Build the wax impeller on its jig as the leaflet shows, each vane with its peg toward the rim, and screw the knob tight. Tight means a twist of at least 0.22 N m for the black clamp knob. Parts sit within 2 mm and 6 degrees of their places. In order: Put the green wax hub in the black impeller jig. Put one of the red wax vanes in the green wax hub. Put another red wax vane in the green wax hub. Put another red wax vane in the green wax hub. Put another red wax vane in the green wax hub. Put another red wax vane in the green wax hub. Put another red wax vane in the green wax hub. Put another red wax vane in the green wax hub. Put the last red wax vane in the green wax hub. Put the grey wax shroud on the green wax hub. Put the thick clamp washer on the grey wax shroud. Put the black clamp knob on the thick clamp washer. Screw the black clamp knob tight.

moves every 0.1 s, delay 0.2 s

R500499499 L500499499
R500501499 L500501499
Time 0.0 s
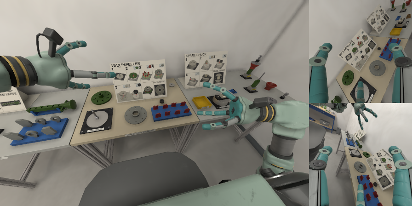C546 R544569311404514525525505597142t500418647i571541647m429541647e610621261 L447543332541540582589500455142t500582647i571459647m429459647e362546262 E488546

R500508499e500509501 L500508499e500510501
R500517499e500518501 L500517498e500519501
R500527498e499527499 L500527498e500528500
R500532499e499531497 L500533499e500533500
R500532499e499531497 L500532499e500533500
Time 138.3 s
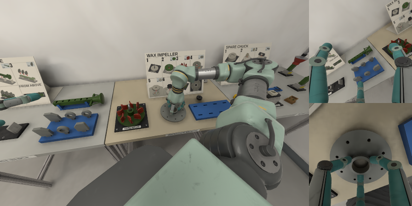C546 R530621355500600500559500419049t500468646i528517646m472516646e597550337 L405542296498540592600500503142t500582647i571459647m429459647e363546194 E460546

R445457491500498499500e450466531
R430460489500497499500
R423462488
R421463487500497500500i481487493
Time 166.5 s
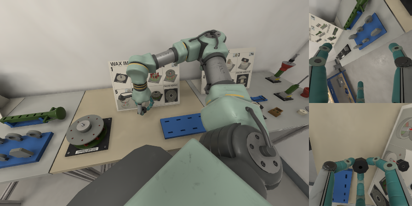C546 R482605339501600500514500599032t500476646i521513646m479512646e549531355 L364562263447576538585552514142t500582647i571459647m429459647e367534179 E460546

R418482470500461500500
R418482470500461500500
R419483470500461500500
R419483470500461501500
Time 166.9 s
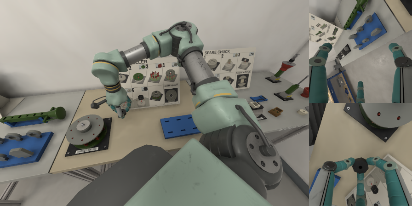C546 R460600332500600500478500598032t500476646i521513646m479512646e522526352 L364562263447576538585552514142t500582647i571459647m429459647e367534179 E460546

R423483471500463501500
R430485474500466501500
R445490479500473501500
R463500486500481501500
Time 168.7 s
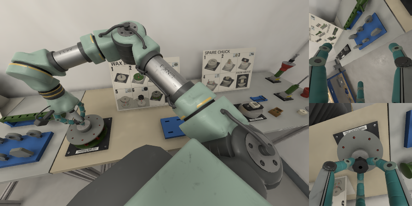C546 R417595317500600500419500559032t500476646i521513646m479512646e484524334 L364562263447576538585552514142t500582647i571459647m429459647e367534179 E460546

hold
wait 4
R502500500
R502502499
R502504499
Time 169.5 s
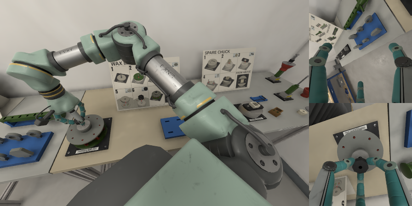C546 R417595317500600500419500559032t500476646i521512646m479512646e484524334 L364562263447576538585552514142t500582647i571459647m429459647e367534179 E460546

R502506499
R502506500
R502506500
R502506500
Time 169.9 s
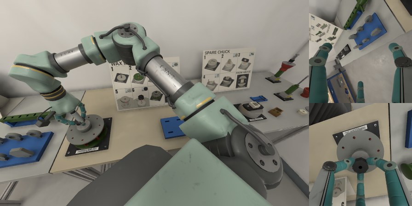C546 R417596317500600500419500559032t500476646i521512646m479512646e484525334 L364562263447576538585552514142t500582647i571459647m429459647e367534179 E460546

R502506500
R501506499
hold
hold
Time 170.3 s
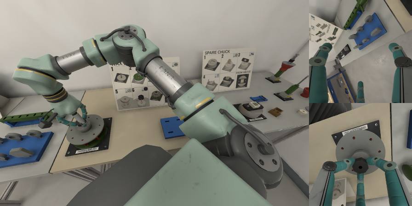C546 R417598317500600500419500559032t500476646i521512646m479512646e484526335 L364562263447576538585552514142t500582647i571459647m429459647e367534179 E460546

R502500499
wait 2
R502500499500515500500t500516493i483488491m518486490
R502500499500531500500t500521490i477484487m524483486
R502500499499550500500i476484486m524483485
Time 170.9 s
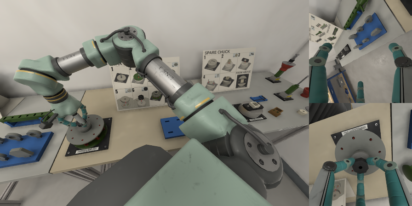C546 R417599317500600500419500559032t500476646i521512646m479512646e484526335 L364562263447576538585552514142t500582647i571459647m429459647e367534179 E460546

R502500499499563500500
R502500499500570501500t500521490
R502500499500574500500
R502500499500575500500m524482485
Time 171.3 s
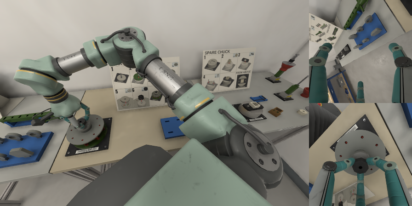C546 R417599317500600500456500590031t500477646i521512646m479512646e484527335 L364562263447576538585552514142t500582647i571459647m429459647e367534179 E460546

R501500499500576500500
R501500499500576500500
R501500499500576500500e498511502
R501500499500576501500
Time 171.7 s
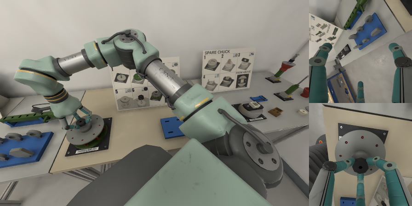C546 R417599317500600500532500595031t500477646i521512646m480512646e484528335 L364562263447576538585552514142t500582647i571459647m429459647e367534179 E460546

R501500500500576500500
R501500500500576500500
R501500500500576500500
R501500500500576500500
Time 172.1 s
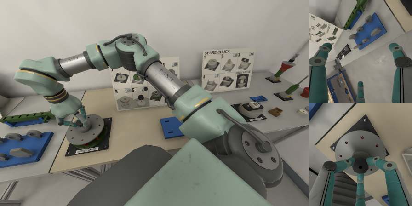C546 R417599317500600500590500544031t500476646i521512646m480512646e484531336 L364562263447576538585552514142t500582647i571459647m429459647e367534179 E460546

R501500500500575500500
R501500500500575500500
R501500500500575500500
R502500500500576500500
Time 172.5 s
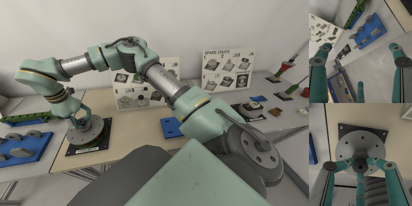C546 R417599317500600499595500468031t500476646i521512646m479512646e484533337 L364562263447576538585552514142t500582647i571459647m429459647e367534179 E460546

R502500500500576500500e498514502
R502500500500576500500
R502500500500576500500
R502500500500576500500
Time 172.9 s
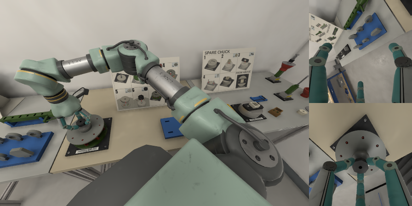C546 R417599317500600500545500411031t500476646i521512646m479512646e484536338 L364562263447576538585551514142t500582647i571459647m429459647e367534179 E460546

R502500500500576500500
R502500500500576500500
R502500500500575500500
R502500500499575500500
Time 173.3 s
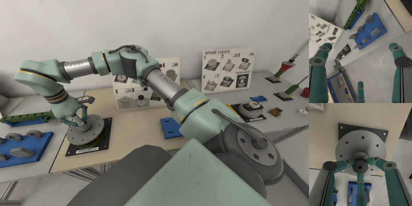C546 R417600317500600500468500405031t500476646i521512646m479512646e484539338 L364562263447576538585552514142t500582647i571459647m429459647e367534179 E460546

R502500500499574501500
R502500500500569501500
R502500500500560500500
R502500499500542500500
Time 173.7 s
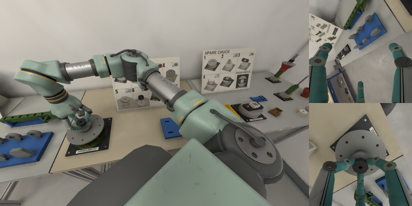C546 R417600317500600500415500447031t500476646i521512646m479512646e483543339 L364562263447576538585552514142t500582647i571459647m429459647e367534179 E460546

hold
R502500499500511500500
hold
hold
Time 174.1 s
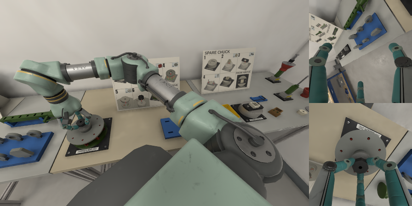C546 R417600317500600500400500497031t500476646i521512646m479512646e483546339 L364562263447576538585552514142t500582647i571459647m429459647e367534179 E460546

hold
R502500499500497500500t500517493i482487491m518486490
R502500499500491500500t500506498i494495498m507495498
R502500499500478500500t500499500i501500500m499500500
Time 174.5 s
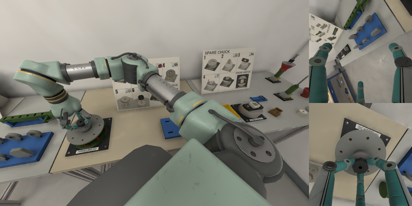C546 R417600317500600500400500500031t500476646i521512646m479512646e483546339 L364562263447576538585552514142t500582647i571459647m429459647e367534179 E460546

R502500499500464500500t500498500i502501500m499501500
R502500500500448500500t500497500i503501500m498502500
R502499500500436500500t500496500i504501500m498502500e500492499
R501498500500429500500t500496500i504501500m496503499
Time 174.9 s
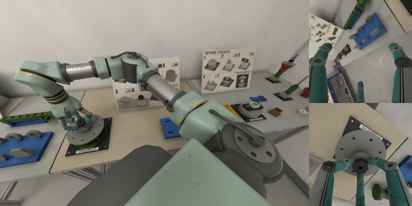C546 R417600317500600500403500478036t500474647i523514646m477513647e483545339 L364562263447576538585552514142t500582647i571459647m429459647e367534179 E460546

R502499500500425500500t500497500
R501499500500424500500m498501500
R502499500500424500500
R502498500500424500500
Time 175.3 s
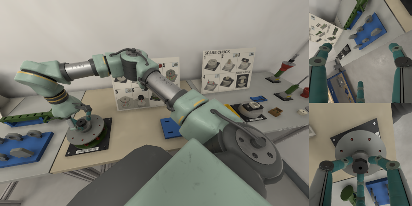C546 R417600317500600500434500425044t500470647i526515646m474515646e483542339 L364562263447576538585552514142t500582647i571459647m429459647e367534179 E460546

R502498499500424500500
R501498500500424500500
R501499499500424500500
R501499500500424500500
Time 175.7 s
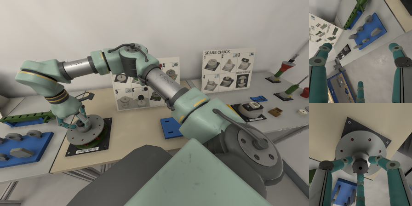C546 R417600317500600500508500400046t500469647i527515646m473515647e484538338 L364562263447576538585552514142t500582647i571459647m429459647e367534179 E460546

R502499500500423500500
R502499500500423500500
R502498500500424500500
R502499499500424500500
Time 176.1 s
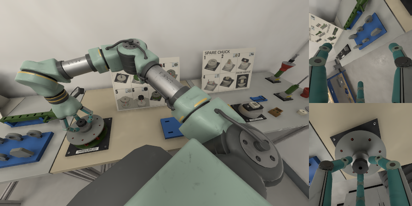C546 R417600317500600500583500444046t500469647i527515646m473515647e484535337 L364562263447576538585552514142t500582647i571459647m429459647e367534179 E460546

R502498499500424500500
R501499500500424500500
R501498500500424500500e499498498
R502499500500424500500
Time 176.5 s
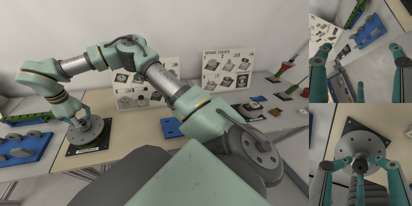C546 R417600317500600500598500520046t500469647i527515646m473515647e484532337 L364562263447576538585552514142t500582647i571459647m429459647e367534179 E460546

R502499500500424500500
R502499500500423500500
R501499500500423500500
R501498500500423500500
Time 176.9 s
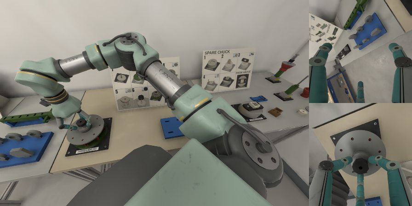C546 R417600317500600500555500584046t500469647i527515646m473515647e484530336 L364562263447576538585552514142t500582647i571459647m429459647e367534179 E460546

R501498500500424500500
R502498500500424500500
R502499500500425500500
R502499499500430500500
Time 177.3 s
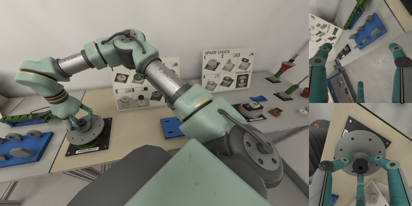C546 R417600317500600500478500597046t500469647i527515646m473515647e483528335 L364562263447576538585552514142t500582647i571459647m429459647e367534179 E460546

R501499500500439500500
R501499499500458500500
R502499500500476500500
hold
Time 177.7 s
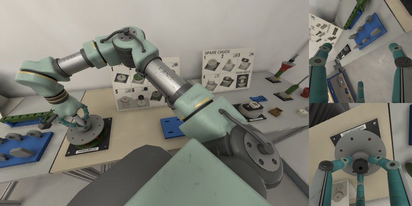C546 R417600317500600500419500559046t500469647i527515646m473515647e484527335 L364562263447576538585552514142t500582647i571459647m429459647e367534179 E460546

hold
hold
hold
R501497500500504500500t500504500i497499500m504498500
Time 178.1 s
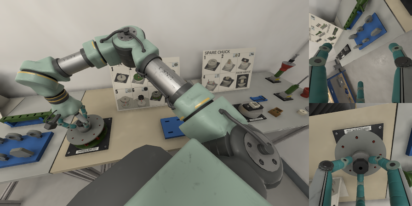C546 R417600317500600500412500547046t500469647i527515646m473515647e484527335 L364562263447576538585552514142t500582647i571459647m429459647e367534179 E460546

R501496500500510500500t500512500i490495500m511494500
R501496500500523500500t500512500
R501497499500536500500t500501499i499499499m502499499
R501498500500551500500t500508495i489494494m510493493
R501498500500563501500t500514492i481490489m517489489
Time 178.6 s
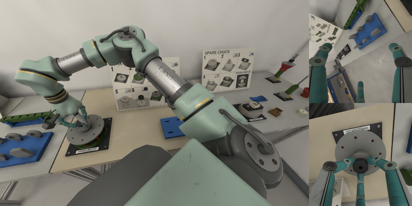C546 R417599317500600500416500554034t500475648i523513647m479513648e484526335 L364562263447576538585552514142t500582647i571459647m429459647e367534179 E460546

R502498500500570501500i482491491
R502497500500573501500
R502497500500575501500t500514494i482491491m517488491
R502497500500575500500t500516493i479490489m519487489e499509502
